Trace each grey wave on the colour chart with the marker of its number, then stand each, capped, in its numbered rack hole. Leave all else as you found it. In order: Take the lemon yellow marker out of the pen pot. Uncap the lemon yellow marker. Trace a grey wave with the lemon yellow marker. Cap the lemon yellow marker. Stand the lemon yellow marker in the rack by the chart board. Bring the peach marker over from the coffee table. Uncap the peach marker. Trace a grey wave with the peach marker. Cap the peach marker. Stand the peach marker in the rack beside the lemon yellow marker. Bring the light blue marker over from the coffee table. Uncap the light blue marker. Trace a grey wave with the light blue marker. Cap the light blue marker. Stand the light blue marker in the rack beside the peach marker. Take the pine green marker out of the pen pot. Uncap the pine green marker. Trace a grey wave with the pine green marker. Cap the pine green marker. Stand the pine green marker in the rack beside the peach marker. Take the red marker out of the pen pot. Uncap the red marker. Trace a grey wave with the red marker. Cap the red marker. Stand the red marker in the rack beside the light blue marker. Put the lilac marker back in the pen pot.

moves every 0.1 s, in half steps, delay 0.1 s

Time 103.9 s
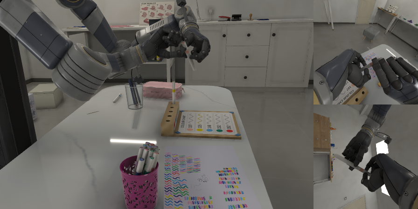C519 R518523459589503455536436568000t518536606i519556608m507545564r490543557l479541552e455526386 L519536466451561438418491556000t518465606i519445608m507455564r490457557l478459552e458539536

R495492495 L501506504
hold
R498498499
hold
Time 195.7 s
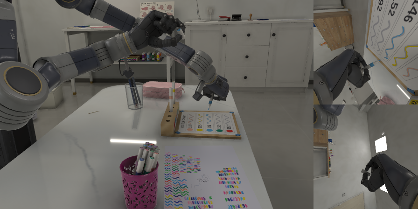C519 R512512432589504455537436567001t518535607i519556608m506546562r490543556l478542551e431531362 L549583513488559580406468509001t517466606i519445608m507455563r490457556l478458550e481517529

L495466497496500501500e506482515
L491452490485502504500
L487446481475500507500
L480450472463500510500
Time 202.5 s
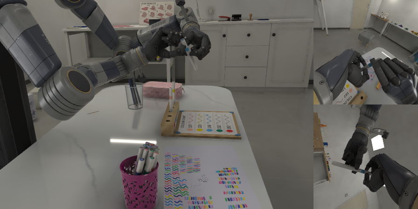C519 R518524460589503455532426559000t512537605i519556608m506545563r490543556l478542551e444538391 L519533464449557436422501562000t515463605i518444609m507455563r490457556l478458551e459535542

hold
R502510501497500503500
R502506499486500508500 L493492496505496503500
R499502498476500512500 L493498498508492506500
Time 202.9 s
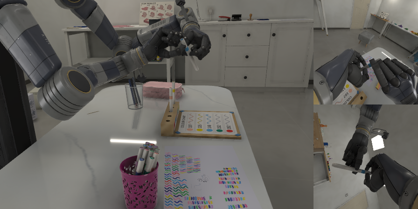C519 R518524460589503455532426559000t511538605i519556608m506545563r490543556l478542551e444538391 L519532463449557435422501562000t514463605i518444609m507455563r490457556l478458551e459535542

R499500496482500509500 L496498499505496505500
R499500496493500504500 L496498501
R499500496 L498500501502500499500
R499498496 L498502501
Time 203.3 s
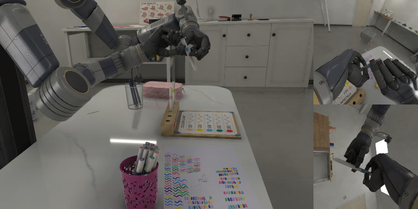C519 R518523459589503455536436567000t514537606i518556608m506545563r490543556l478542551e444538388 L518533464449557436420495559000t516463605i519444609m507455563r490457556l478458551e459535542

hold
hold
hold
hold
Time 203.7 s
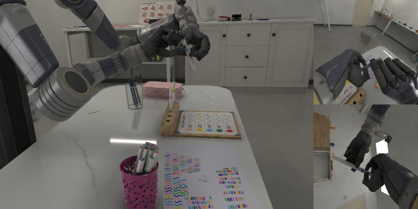C519 R518523459589503455537436567000t515537606i518556608m506545563r490543556l478542551e444538388 L518533464449558436420495559000t517463606i519444609m507455563r490457556l478458551e459535542

hold
Rt505523483i506476481
hold
hold
R499496496 L500500500
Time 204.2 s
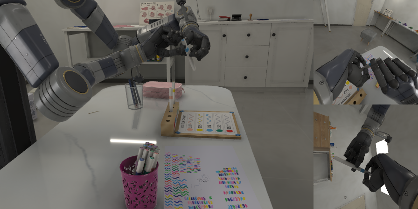C519 R518523459589503455537436567000t514537606i519556608m506545563r490543556l478542551e444538388 L518533464449558436420495559000t517463606i519444609m507455563r490457556l478458551e459535542

Lt503477483
R497496497
hold
L499502502
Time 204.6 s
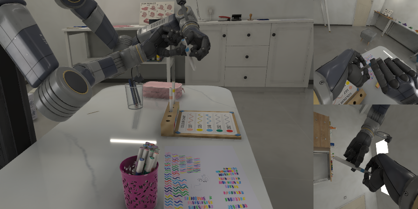C519 R518523459589503455537436567000t514537606i519556608m506545563r490543556l478542551e444538388 L519533464449558436420495559000t517463606i519444609m507455563r490457556l478458551e459535542

hold
Rt503518488i504481486 Lt503478485i506524481
Rt501507497i501492496 Lt502482488i504521484
Rt500499500i500501500 Lt501486492i504517488m500500499l500500499
Rt500498500i500502500 Lt500491495i503513492
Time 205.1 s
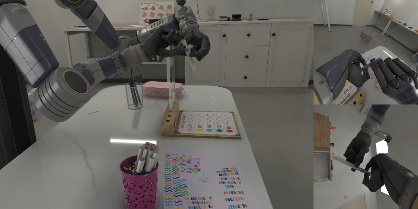C519 R518523459589503455537436567000t514537606i518556609m506545563r490543556l478542551e444538388 L518533464449558436420495559000t517463606i519444609m507455563r490457556l478458551e459535542

Rt500497500i500503500 Lt500492496i502511493
Rt500496500i500504500 Lt499493496i502510494
Rt501492501i499508499m500499505r500498503l501498502 Lt499494497i502508495m500500501l501500501
Rt502493501i499506499m500498507r500499503l500499503 L498498499t500495497
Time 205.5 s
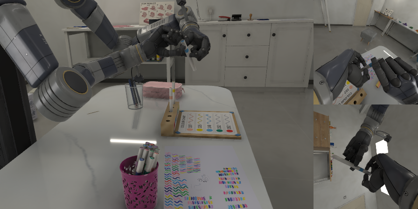C519 R518523459589503454537436567005t514532606i518561609m506545563r490543556l478542551e444538387 L519534464449558436420495559000t515465606i518444609m507455562r490457556l478458550e459535542

Rt502497500m500498507r500498506l500499504 Lt501495498i502507496
Rt502501500m500500506r500499503l500499503 Lt501496498i501506496
R496498501t501497500i500505500m500500503r500500502l502498504
R487498505t500492500i499509500m500501503r500500502l501498503
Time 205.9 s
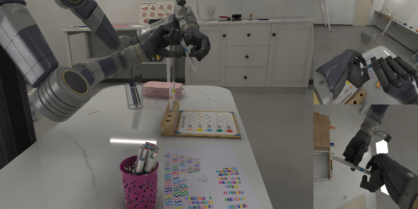C519 R518523459589503455537436567012t517528606i517566608m506543572r490541561l478540555e444538387 L519534464449558436420495559000t516465606i519444609m507455563r490457556l478458551e459535542

R476498510m500501503l501500504
R463498518i499504500m500501502r500500502l500500502 Li501505497
R456498520r500500502 Lm500500501r500501501
R459498519r500500502l500500501
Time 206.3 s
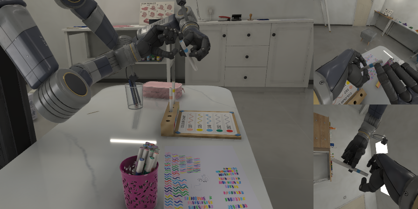C519 R512523462589503455537436567024t517520606i516574608m506544575r490541564l479539559e443539389 L519533464449558436420495559000t516465606i519444609m507455563r490457556l478458551e459535542

R469498514 Li500505497
R483498506r500499501 Ll500501501
Rr500499501
hold
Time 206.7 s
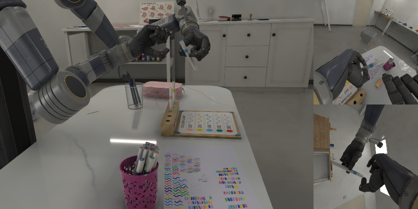C519 R507522464589503455537436567024t517520606i516574608m506544575r490540566l478539560e441541392 L519533464449558436420495559001t515465606i518444609m507455564r490458557l478459551e459535542

hold
Rt500499501i500501502
Rt501495508i500508510m499501511
Rt501485516i501519517m498513534
Rt500475515i505526513m499544547
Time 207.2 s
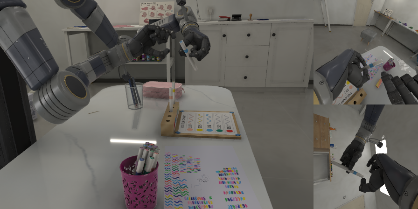C519 R507522464589503455537436567027t517518609i516577612m506544577r490540566l478539560e441541392 L519533464449558436420495559001t515465606i518444609m507455564r490458557l478459552e459535542

Rt499474508i507521505m501557537
Rt498483501m502547516
Ri503504500m501525502
hold
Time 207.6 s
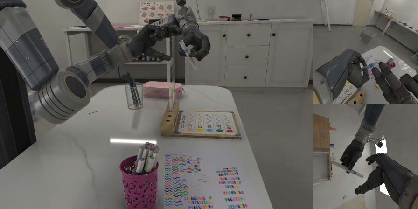C519 R507522464589503455537436567096t516489623i523605624m506600626r490540566l478539560e441541392 L519533464449558436420495559001t515465606i518444609m507455564r490458557l478459552e459535542

hold
R498496499505498503500t499505501i500495501m500498500
R497492497510496508500t500516502i500486501m500489500
R497488495519494516500t500517501i500486501m500488500e497500497 L498498501501498502500
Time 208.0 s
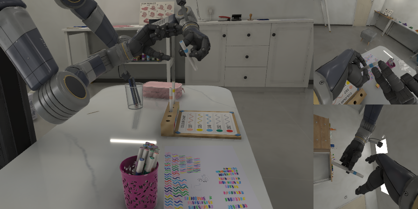C519 R507522464589506456537435566096t515491623i523602625m506604625r490540566l478539560e441541392 L519533464449558436420495559001t515465606i518444609m507455564r490458557l478459552e459535542

R496484493524494521500t500513500i501489500m500489500
R496482493528492522500t500511500i500489500m500488500 L498500501502498501500
R496482491531490523500t500515500i500489500m500488500 L498500501502498501500
R496480491529490524500t500516500i500489500m500488500 L497500503
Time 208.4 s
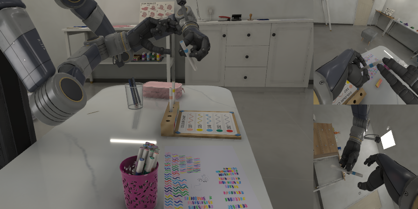C519 R506520464589525462544430557067t515508624i524587626m506590626r490540566l478539560e439542391 L519534464449557436419494558001t515465606i518444609m507455564r490458557l478459552e459535542

R496482491529492524500i500488500m500488500 L497500503501498502500e500496508
R496482491531492523500t500508500i500488500m500488500
R496482491531492523500t500501500i500494500m500489500 L498498501502498501500
R497482490529492524500t500502500i500495500m500494500 L498498501502498501500
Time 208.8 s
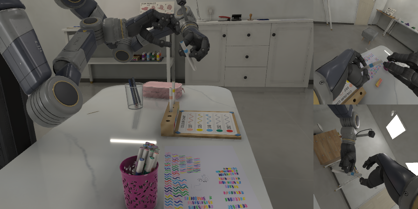C519 R506517462584551479555428542033t515524624i524571626m506573626r490540566l478539560e437543391 L518534465450557435418492557001t515465606i518444609m507455564r490458557l478459552e459535544

R497484490529490524500m500499499 L498500501502498501500
R501486489529490524500t500506499i500495499m500498499r500500498l501500498e504496491 L498500501502498501500
R505490486529492524500t500501500i500499500r500501500l501500500e505494488 L498500501501498502500
R507494486531492523500t500504499i500498499m500496499r500500499l500500499 L498498501501498502500
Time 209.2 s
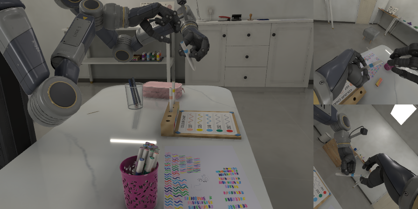C519 R506514461573568498565431531025t515527624i524566625m506568625r490540565l479539559e437543391 L518534465450558436417490555001t515465606i518444609m507455564r490458557l478459552e459534544

R511498485531492523500t500499500i500501500m501500500r500500501l500500501 L496498501501498502500
R511498485529490524500i500501500 L496498501502498501500
R512500484529490524500m500501501 L498500501502498501500
R512500484529492524500
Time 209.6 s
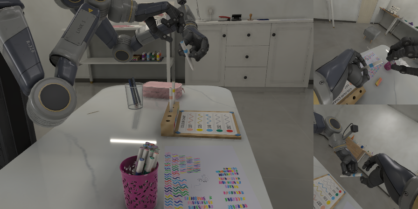C519 R508514458559578519576438521025t515527624i524567625m507567625r490540566l479539560e436543388 L518534466450557435417488554001t515465606i518444609m507455564r490458557l478459552e458535544

R512500484531492525500 L498500501501498502500
R511502485531490525500
R512502484529490524500
R512504484528492522500
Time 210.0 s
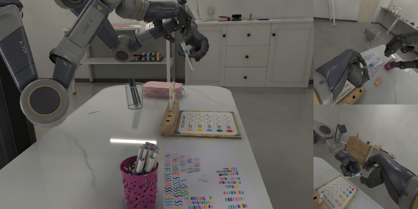C519 R510515456542581541585449513026t515527624i524567625m506567625r490540566l479539560e435543385 L518534466450557435416487553001t515465606i518444609m507455564r490458557l478459552e458535544

R511504487526492522500
R506502490521494517500
R502498493513496511500
R501500496e502496491
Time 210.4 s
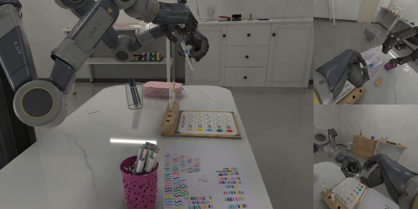C519 R512516454528577557591460509026t515527624i524567625m506567625r490540566l479539560e434542383 L518534466450557435416487553001t515465606i518444609m507455564r490458557l478459552e458535544

Re502496493
R498500501502500499500
hold
R498498501500500500500
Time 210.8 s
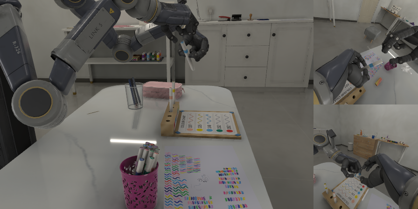C519 R512516454526576559592461509026t515527624i524567625m506567625r490540566l479539560e434542382 L518534466450557435416487553001t515465606i518444609m507455564r490458557l478459552e458535544

hold
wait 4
R496500501
hold
hold
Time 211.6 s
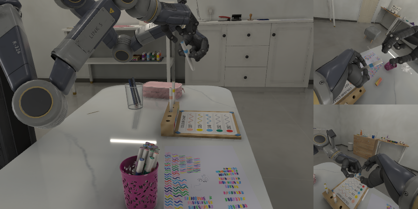C519 R512516454526577559592461509026t515527624i524567625m506567625r490540566l479539560e434542382 L518534466450557435416487553001t515465606i518444609m507455564r490458557l478459552e458535544

hold
R497504505497504497500
R497510511496508493500
R494514518493508489500
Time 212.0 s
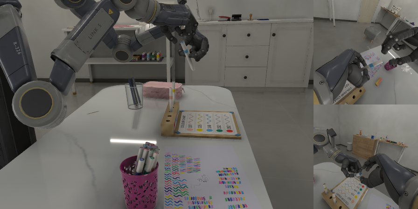C519 R512517455529577557591460508026t515527624i524567625m506567625r490540566l479539560e434543383 L518534466450557435416487553001t515465606i518444609m507455564r490458557l478459552e458535544

R497518519493510489500
R501518518496508493500
R504518515
R505516511
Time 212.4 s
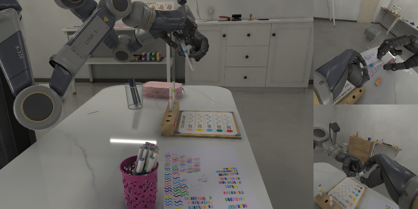C519 R512521459537577552589455504026t515527624i524567625m506567625r490540566l479539560e430546387 L518534466450557435416487553001t515465606i518444609m507455564r490458557l478459552e458535544

R503512505
R501504502
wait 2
Rt500504500i500496500m500495500
hold
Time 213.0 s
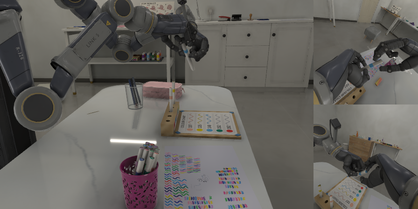C519 R513523460537577552589455504026t515527624i524567625m506567625r490540566l479539560e430547388 L518534466450557435416487553001t515465606i518444609m507455564r490458557l478459552e458535544

Ri500495500m500495500
Rt500503500i500495500m500495500
Rt500503500i500495500m500495500
Ri500495500m500495500
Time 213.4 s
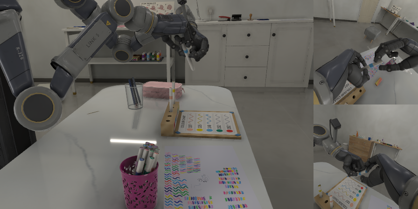C519 R513523460537577552589455504016t515531624i524562625m506561625r490540566l479539560e430547388 L518534466450557435416487553001t515465606i518444609m507455564r490458557l478459552e458535544

Rt500503500i500495500m500495500
Rt500503500i500495500m500495500
Rt500503501i500494500m500495500
Rt499500500i500498499m500499499
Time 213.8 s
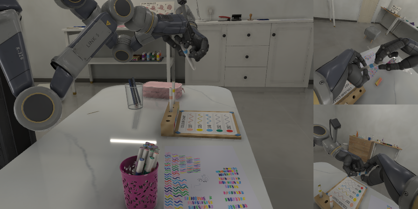C519 R514523460537577552589455504007t515534624i524556626m506555626r490540566l479539560e430547388 L518534466450557435416487553001t515465606i518444609m507455564r490458557l478459552e458535544

Rt500505498i499498498m500498498r500500499l500500499
Rt501510496i499498498m500497497r500500497l501500497
Rt501512496i499496498m500495497
Rt501509497m500495498r500500497l501501497
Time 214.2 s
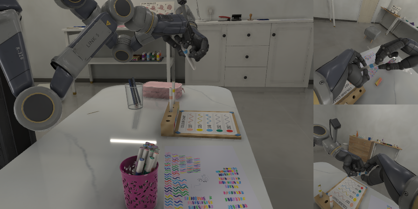C519 R514523460537577552589455504005t515535624i524555625m506554625r490540565l479539559e430547388 L518534466450557435416487553001t515465606i518444609m507455564r490458557l478459552e458535544

Ri499495499r500500497l501500497
hold
Rr500500497l500500498
Rt501509498i498494498m499494498r500501497l500500498
hold
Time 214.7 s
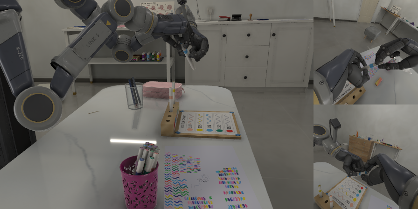C519 R514523460537577552589455504003t515536623i524554625m507554625r490540561l479539555e430547388 L518534466450557435416487553001t515465606i518444609m507455564r490458557l478459552e458535544

Rr500501498l500501498
hold
Lt501498499i501503499
Rt502510496i499495498r499501499l500501499 Lt500500501i500501500
